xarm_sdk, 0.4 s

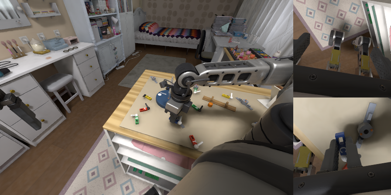R 281 -308 67, 0 1 -100, 29 -96 -1, 14. L 378 142 229, 0 0 -100, 0 -100 0, 110. Base. Head -34 41. Camera 109 -48 441, 62 -43 -66, -57 -82 0
right.set_servo_cartesian([281.1, -307.6, 67.1, -179.5, -0.2, 16.7])
right.set_gripper_position(110)
left.set_servo_cartesian([377.6, 141.7, 228.5, 179.9, 0.0, 0.0])
left.set_gripper_position(850)
base.move(0.0, 0.0, 0.0)
head.move(-34.5, 41.3)

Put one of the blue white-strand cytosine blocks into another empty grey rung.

right.set_servo_cartesian([261.0, -346.4, 66.3, -179.8, 0.1, -6.7])
right.set_gripper_position(76)
left.set_servo_cartesian([377.7, 141.8, 228.4, 180.0, 0.0, 0.0])
base.move(-0.3, 0.0, 0.0)
head.move(-34.4, 41.3)
